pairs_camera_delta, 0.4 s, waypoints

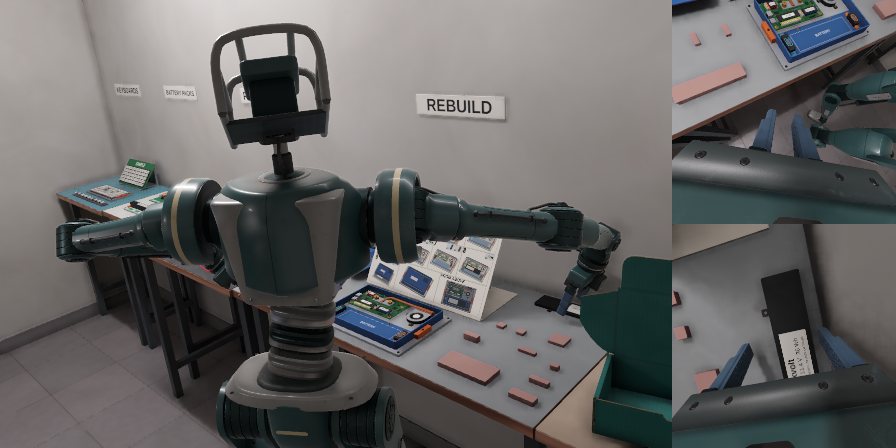R 609 202 1525, -13 81 57, 73 -31 61, 92. L -217 184 1606, 72 64 28, 6 34 -94, 23. Base. Camera 811, -11 -93 -34

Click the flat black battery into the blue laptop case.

R: position x=+2 y=+14 z=+5 rotation rx=+0.0 ry=+0.0 rz=-0.1 | L: position x=+0 y=+0 z=+0 | base forward=+0 left=+0 turn_left=+0.0
